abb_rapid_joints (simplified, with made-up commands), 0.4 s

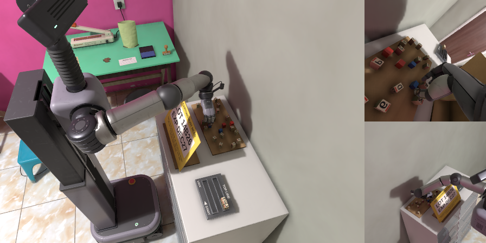R joints 101 -10 47 53 109 95 -32, 539 1 50, 0 0 -100, -9 -100 0, 13, tips 13 21 105, 12 57 105, 5 36 62, -8 34 55. Torso joints 813. Base. Camera 264 -672 899, 14 63 -76, 97 -23 -2
MoveAbsJ [101.4,-9.7,46.7,53.4,108.9,94.8,-32.0], v10, fine, tool0;
g_MoveTo 12.8;
Set_thumb [13.1,21.3,104.6];
Set_index [12.5,57.2,105.0];
Set_middle [5.5,36.3,62.0];
Set_ring [-8.5,33.7,55.3];
Set_torso [812.7];
Set_base [0.0,0.0,0.0];

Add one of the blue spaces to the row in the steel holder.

MoveAbsJ [99.2,-10.2,45.9,51.7,108.1,93.7,-32.3], v40, fine, tool0;
g_MoveTo 12.7;
Set_thumb [13.1,21.4,104.6];
Set_index [12.4,57.3,105.0];
Set_middle [5.5,36.2,61.5];
Set_ring [-8.5,33.6,55.3];
Set_base [-0.2,0.0,0.0];
